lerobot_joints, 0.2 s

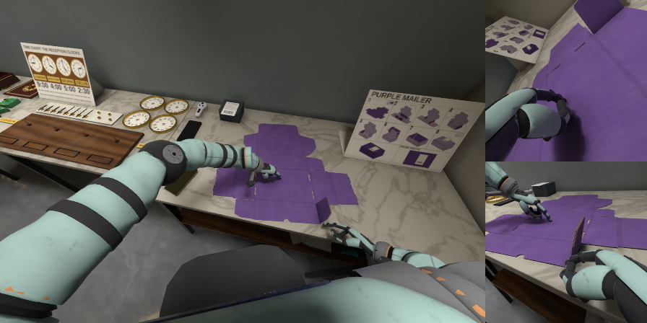R joints -46 18 24 121 106 -73 14, 156 -330 30, 5 75 -66, 96 -22 -18, 0, tips 27 65 79, 24 93 102, 4 34 54. L joints 90 -5 -123 48 -17 19 110, 437 -188 6, 2 -5 -100, -9 99 -5, 0, tips 28 -65 79, 24 -94 101, 5 -34 54. Torso joints 295. Base. Head -10 49. Camera 101 -14 616, 59 -11 -80, -17 -99 1
{"right_j1.pos": -46.3, "right_j2.pos": 18.1, "right_j3.pos": 24.5, "right_j4.pos": 121.2, "right_j5.pos": 106.0, "right_j6.pos": -72.7, "right_j7.pos": 13.6, "right_grip.pos": 0, "right_thumb_x.pos": 27.4, "right_thumb_y.pos": 65.4, "right_thumb_z.pos": 79.5, "right_index_x.pos": 24.4, "right_index_y.pos": 92.6, "right_index_z.pos": 101.5, "right_middle_x.pos": 4.3, "right_middle_y.pos": 33.7, "right_middle_z.pos": 53.8, "left_j1.pos": 89.7, "left_j2.pos": -5.1, "left_j3.pos": -122.6, "left_j4.pos": 48.1, "left_j5.pos": -17.4, "left_j6.pos": 19.2, "left_j7.pos": 109.7, "left_grip.pos": 0, "left_thumb_x.pos": 27.7, "left_thumb_y.pos": -65.4, "left_thumb_z.pos": 79.1, "left_index_x.pos": 23.9, "left_index_y.pos": -93.6, "left_index_z.pos": 101.3, "left_middle_x.pos": 4.5, "left_middle_y.pos": -34.0, "left_middle_z.pos": 53.9, "t1.pos": 295.2, "forward.pos": 0.0, "left.pos": 0.0, "turn_left.pos": 0.0, "pan.pos": -9.8, "tilt.pos": 49.2}

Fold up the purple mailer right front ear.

{"right_j1.pos": -46.5, "right_j2.pos": 17.7, "right_j3.pos": 23.9, "right_j4.pos": 121.3, "right_j5.pos": 105.9, "right_j6.pos": -72.3, "right_j7.pos": 14.0, "right_grip.pos": 0, "right_thumb_x.pos": 28.0, "right_thumb_y.pos": 65.6, "right_thumb_z.pos": 80.0, "right_index_x.pos": 24.7, "right_index_y.pos": 93.3, "right_index_z.pos": 101.7, "right_middle_x.pos": 4.5, "right_middle_y.pos": 33.9, "right_middle_z.pos": 54.3, "left_j1.pos": 90.1, "left_j2.pos": -7.7, "left_j3.pos": -126.1, "left_j4.pos": 45.3, "left_j5.pos": -17.7, "left_j6.pos": 20.9, "left_j7.pos": 111.6, "left_grip.pos": 0, "left_thumb_x.pos": 27.7, "left_thumb_y.pos": -65.3, "left_thumb_z.pos": 79.0, "left_index_x.pos": 21.9, "left_index_y.pos": -70.6, "left_index_z.pos": 106.3, "left_middle_x.pos": 4.5, "left_middle_y.pos": -34.0, "left_middle_z.pos": 53.8, "t1.pos": 294.6, "forward.pos": 0.0, "left.pos": -0.1, "turn_left.pos": 0.0, "pan.pos": -9.8, "tilt.pos": 49.2}
